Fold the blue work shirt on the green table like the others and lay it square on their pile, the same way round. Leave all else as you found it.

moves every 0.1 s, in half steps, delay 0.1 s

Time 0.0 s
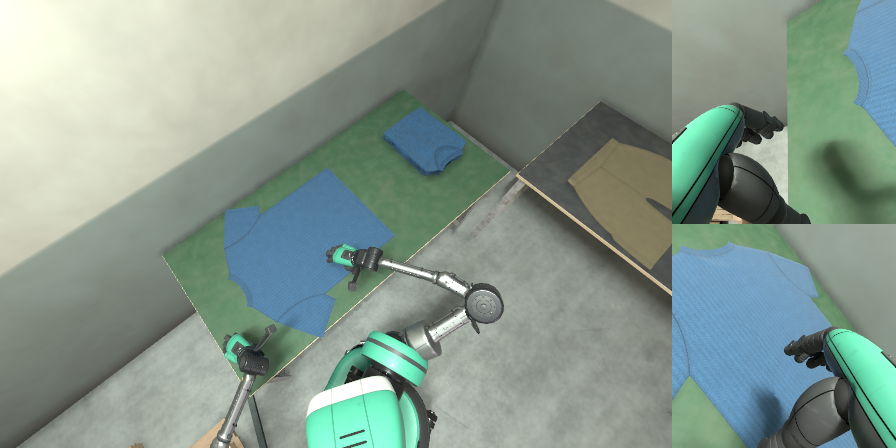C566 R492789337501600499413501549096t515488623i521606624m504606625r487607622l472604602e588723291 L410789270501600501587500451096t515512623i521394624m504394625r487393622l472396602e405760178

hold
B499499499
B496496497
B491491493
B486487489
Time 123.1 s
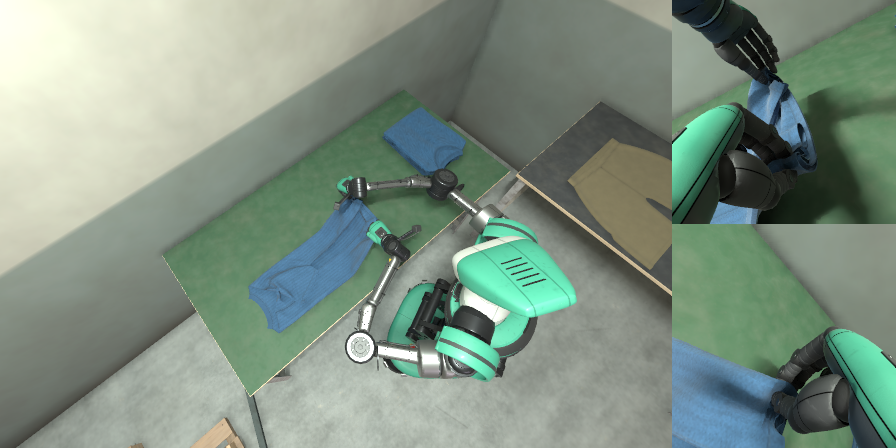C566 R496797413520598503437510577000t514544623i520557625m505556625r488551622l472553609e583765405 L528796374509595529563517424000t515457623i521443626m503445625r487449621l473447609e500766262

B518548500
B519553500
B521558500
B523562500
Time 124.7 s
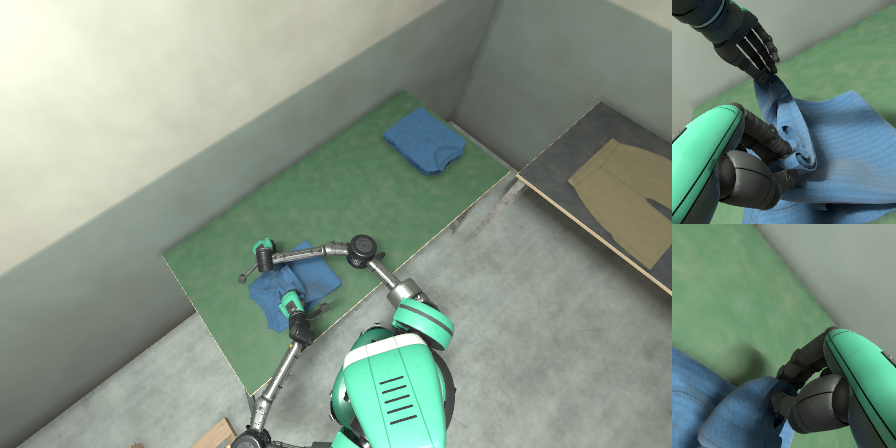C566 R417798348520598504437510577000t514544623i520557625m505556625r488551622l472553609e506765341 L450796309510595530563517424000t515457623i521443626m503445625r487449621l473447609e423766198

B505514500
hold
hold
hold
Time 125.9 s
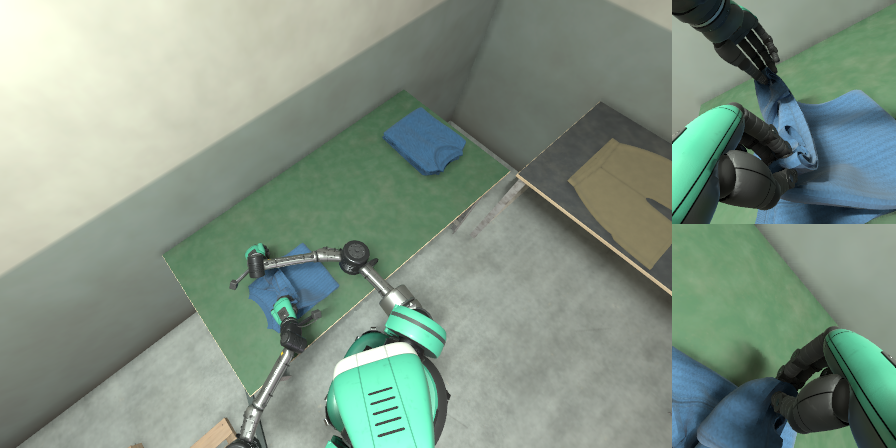C566 R414798345520598503437511577000t514544623i520557625m505556625r488551622l472553609e503764339 L446796306509595529563517424000t515457623i521443626m503445625r487449621l473447609e420765196

R519478516506500503500 L519478516505500497500
R526470521506500503500 L526472521505502497500
R533464529507500503500 L533464527507502497500
R538460534507500503500 L539460530507502497500
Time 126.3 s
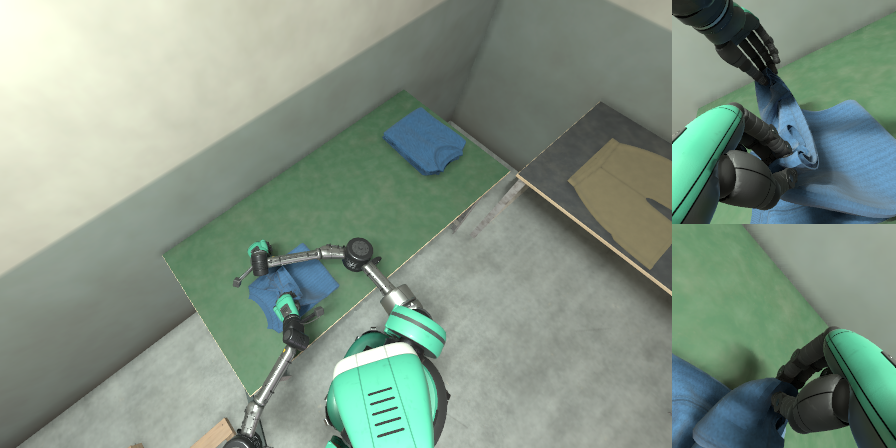C566 R418792349518598507437506577000t514544623i520557625m505556625r488551622l472553609e508763343 L451791310512594532563518424000t515457623i521443626m503445625r487449621l473447609e421764201

R542460535508500502500 L541460532507502497500
R544460535506500501500 L542462535e513478547
R544462537504500501500 L544462535504500499500e517474550
R544466537502500500500 L546464537
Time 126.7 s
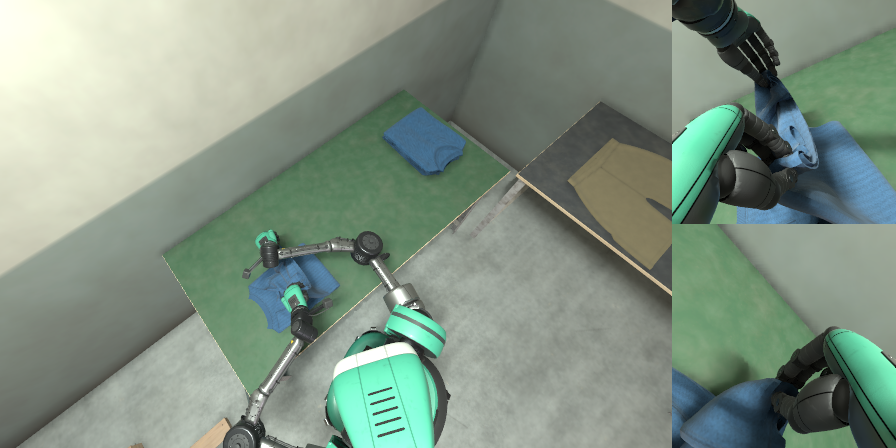C566 R427784357516598512436501577000t514544623i520557626m505556625r488551622l472553609e517761348 L460782317513592536562520424000t515457623i521443626m503445625r487449621l473447609e424760211

R546468537 L546468537
R548470538500500500500 L548470538
R550472538e546488515 L548472538
R550474538 L549474540
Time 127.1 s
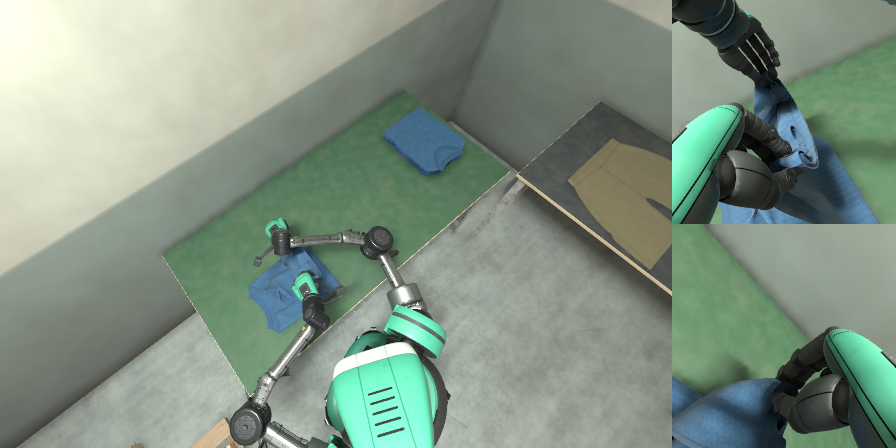C566 R439776367516598513436500577000t514544623i520557626m505556625r488551622l472553609e526759351 L471775327514592536562521424000t515457623i521443626m503445625r487449621l473447609e430756223

R549474540 L549472540
R549474540 L550474538e536462544
R549472540 L549472540e540440536
R548472538 L548472538e545432531
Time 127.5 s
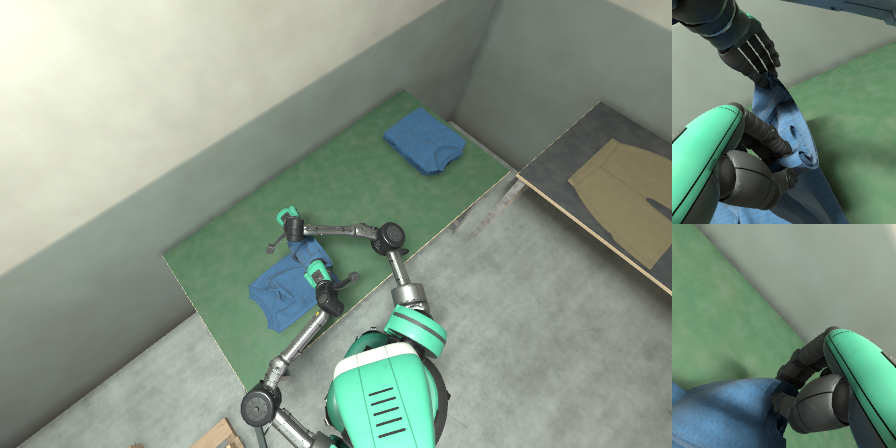C566 R448772374516598513436500577000t514544623i520557626m505556625r488551622l472553609e535758353 L481770334514592536562520424000t515457623i521443626m503445625r487449621l473447609e438747233

R541474532 L541472532e542442525
R534478525e514496503 L534476525e535452517
R525484519e520494502 L525484519e530466512
R516488513 L516486513e521474506
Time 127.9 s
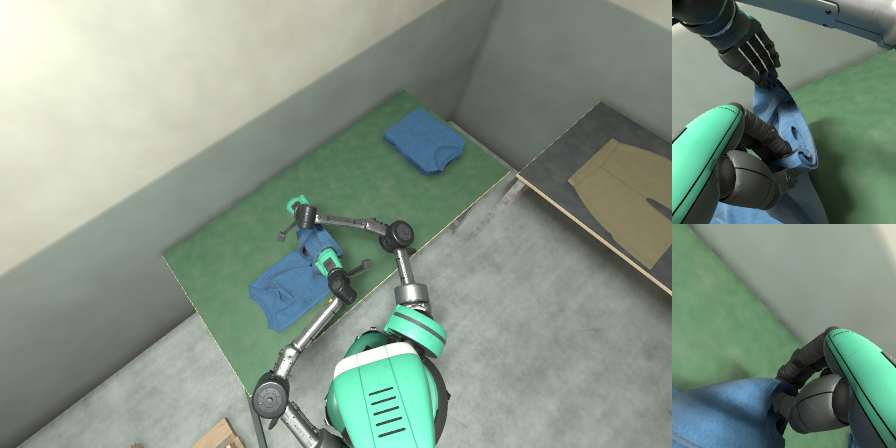C566 R456767381516598513436500577000t514544623i520557626m505556625r488551622l472553609e541757354 L489765341514592536562521424000t515457623i521443626m503445625r487449621l473447609e447737237

R509494508 L507494505
hold
R500498498
hold
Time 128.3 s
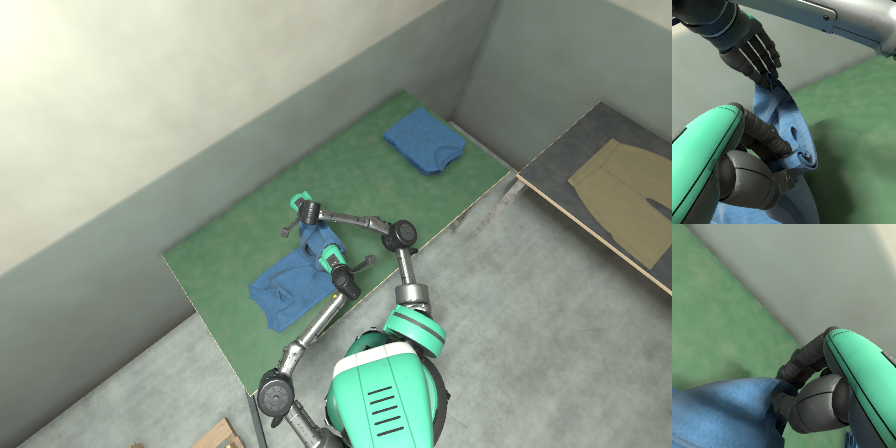C566 R458766383516598513436500577000t514544623i520557626m505556625r488551622l472553609e542756354 L491764343514592536562521425000t515457623i521443626m503445625r487449621l473447609e448735238

hold
hold
L500498500
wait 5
R495502495502500500500 L495504495502500498500e493496493
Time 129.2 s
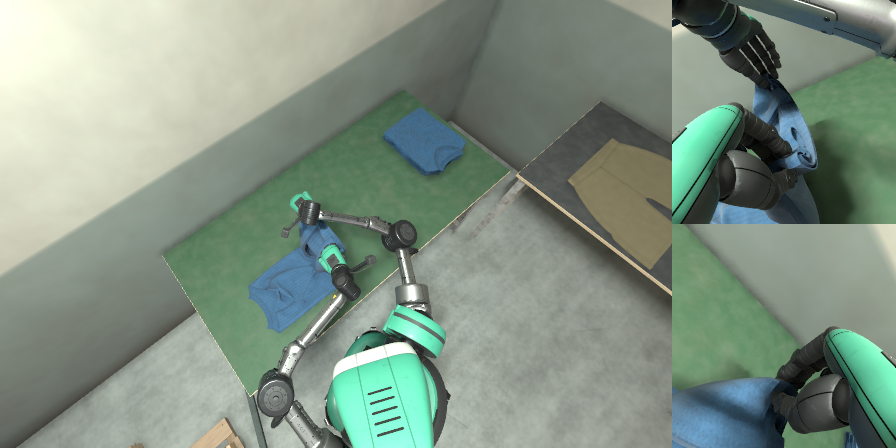C566 R458766383516598513437500577000t514544623i520557626m505556625r488551622l472553609e542756354 L491764343514592537562521424000t515457623i521443626m503445625r487449621l473447609e448735238

R488508489502500498500 L488510489503502496500e485492483
R479514482505500497500 L479514482501502494500e474502477
R472520476507500495500 L472520476501502494500
R465526473507500493500 L465526471503502493500
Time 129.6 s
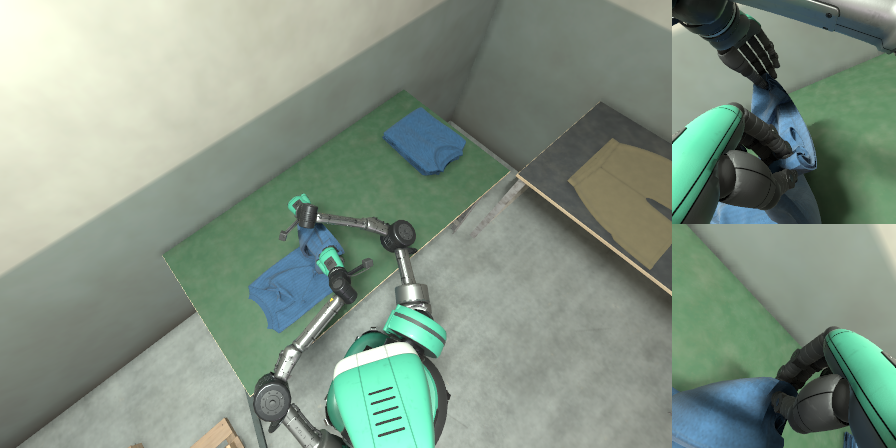C566 R455768380518597516437499577000t514544623i520557626m505556625r488551622l472553609e539757354 L488767340517591538562520424000t515457623i521443626m503445625r487449621l473447609e443736233

R459532468507500493500 L461530468504502491500
R458532465509500494500 L460534466504502491500
R460532466509500494500 L460534466504502491500
R461534468507500495500 L462536466504502491500e462524452
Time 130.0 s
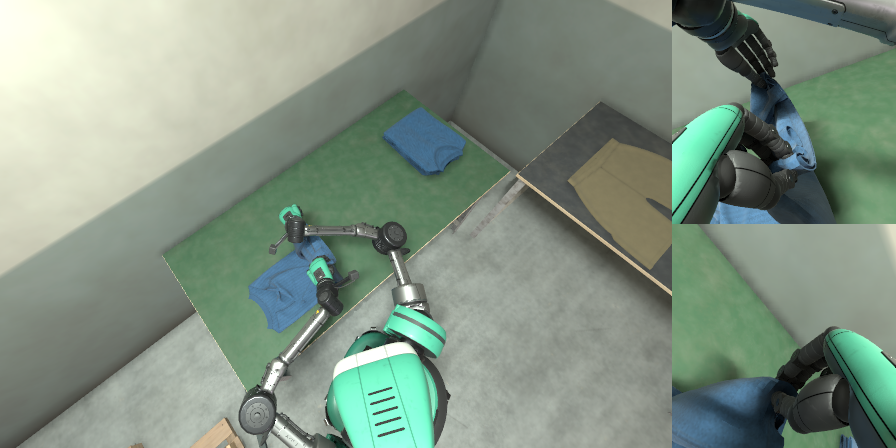C566 R446775373522595522436497577000t514544623i520557626m505556625r488551622l472553609e530758352 L479773333523589540562518424000t515457623i521443626m503445625r487449621l473447609e433743223

R461536468507500495500 L461536468504502491500
R461536468507500495500 L461536468503502493500
R461536468507500497500 L461536468503502493500
R463538468507500497500 L461540468504502491500
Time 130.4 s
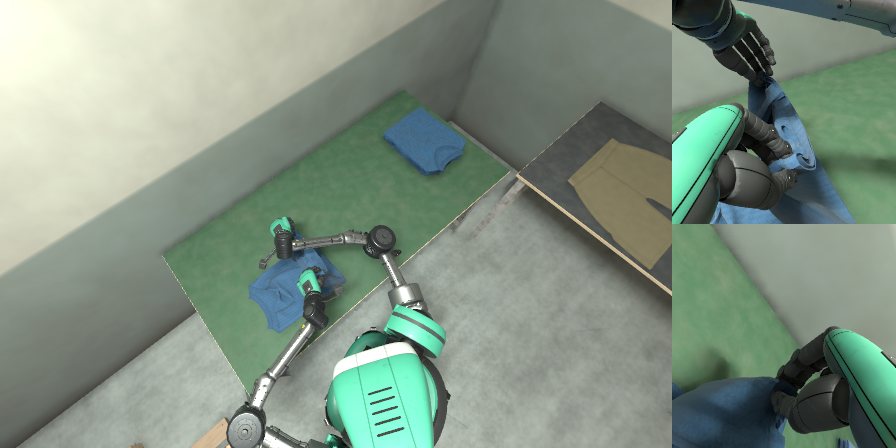C566 R438783367526593526436496577000t514544623i520557625m505556625r488551622l472553609e521761350 L471781327529585543562517424000t515457623i521443626m503445625r487449621l473447609e426749213

R463538468507498497500e466506485 L463540468504502491500
R463538470507498497500 L463540468503502493500
R463538470507498497500 L463540468503500493500
R465540469507498497500 L465542471503500493500e487528451
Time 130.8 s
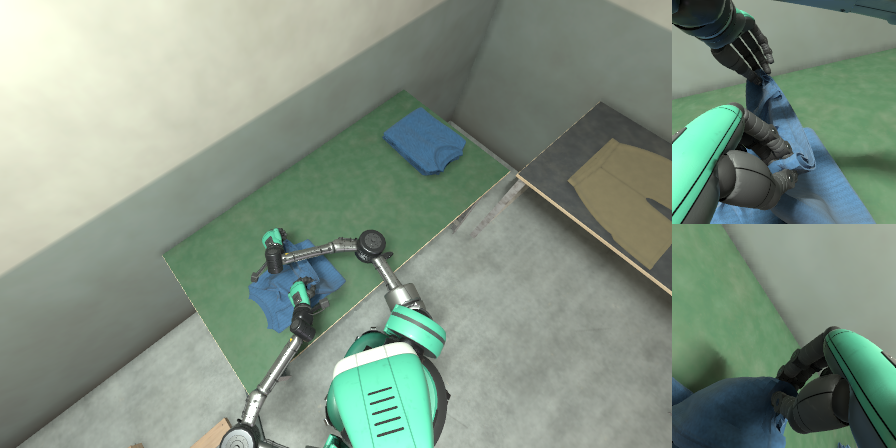C566 R430791360528591531435494576000t514544623i520557625m505556625r488551622l472553609e514763346 L463790320535582545563515424000t515457623i521443626m503445625r487449621l473447609e421757202

R465540471506498499500 L465542471503502493500e491524451
R470536476504498499500 L470536474503502494500
R476530479 L476530479503500496500
R483522484502498500500 L483522484501500496500
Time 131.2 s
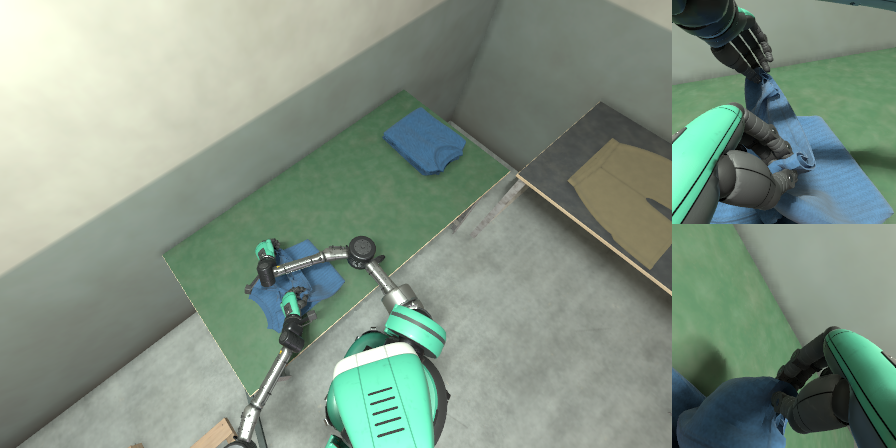C566 R423799354529589535434492575000t514544623i520557625m505556625r488551622l472553609e507766342 L456798314539579547563514423000t515457623i521443626m503445625r487449621l473447609e420762193

R490516490 L488516489
R495508495 L495508495
hold
hold
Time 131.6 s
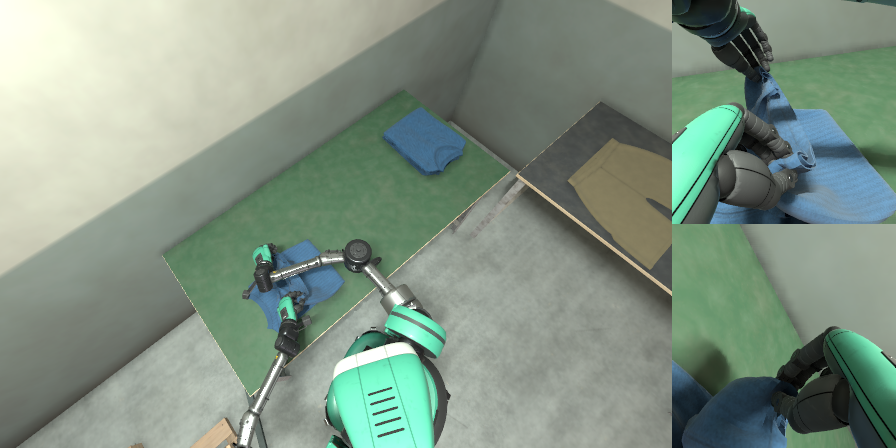C566 R421802353529589536434491574000t514544623i520557625m505556625r488551622l472553609e506767341 L454801312540578547563513424000t515457623i521443626m503445625r487449621l473447609e420763191

L500500498502500500500
hold
L500498500
hold
